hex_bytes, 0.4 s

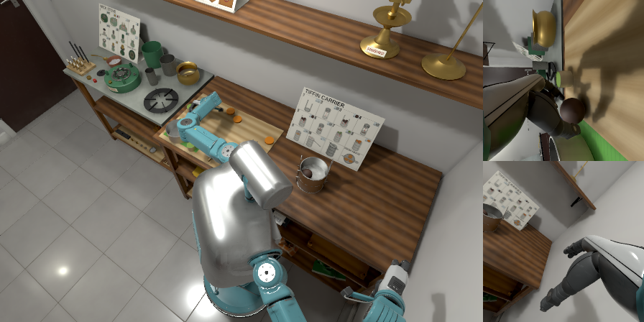R 366 879 177, 19 97 18, 67 -26 69, 96, tips 15 -12 123, 21 106 124, 4 106 125. L -350 1246 1171, -56 77 -31, 47 0 -88, 41, tips 15 -8 125, 15 -86 125, 6 -43 75. Base. Camera 1296, -4 83 56, 100 5 0

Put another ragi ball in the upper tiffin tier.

80080080080080080000080080080080080080080080080081780581780080080094A7FF7DE80080081C800800800800800800800
